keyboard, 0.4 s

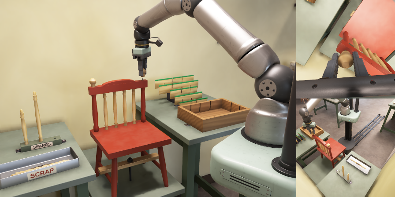R -28 287 1300, 0 100 0, -37 0 -93, 28. Base. Camera 585, 0 30 95, 100 1 0

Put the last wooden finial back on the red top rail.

> f13 x28
